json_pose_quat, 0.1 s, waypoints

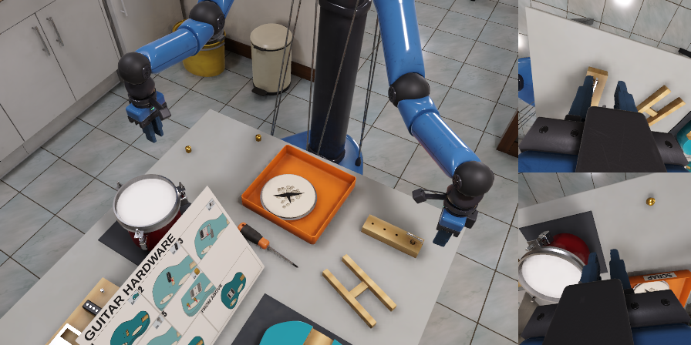R 706 -86 217, 1 0 -100, -100 -8 -1, 18. L 461 663 130, 0 0 -100, 98 21 0, 34. Base. Camera 1168 698 1100, -47 -41 -78, -63 78 -3
{"right": {"position": [0.706, -0.086, 0.217], "rotation": [0.004, -0.736, 0.677, -0.002], "gripper": 0.018}, "left": {"position": [0.461, 0.663, 0.130], "rotation": [0.000, 0.630, 0.776, -0.002], "gripper": 0.034}, "base": [0.000, 0.000, 0.000]}

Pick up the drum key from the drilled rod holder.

{"right": {"position": [0.703, -0.086, 0.220], "rotation": [0.008, -0.739, 0.674, -0.004]}, "left": {"position": [0.458, 0.662, 0.133], "rotation": [-0.003, 0.634, 0.774, 0.001]}, "base": [-0.043, -0.007, -0.067]}
